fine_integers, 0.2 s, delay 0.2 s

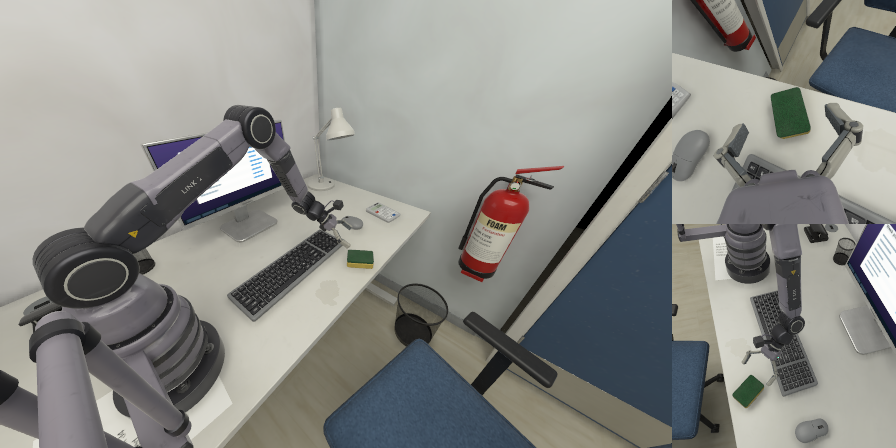R 552 -93 114, 42 -65 -63, -84 -55 1, 92. Camera 48 -444 585, 64 53 -56, 64 -77 0
55193,-9329,11367,22186,-11939,10435,9191

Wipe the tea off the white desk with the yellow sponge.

done
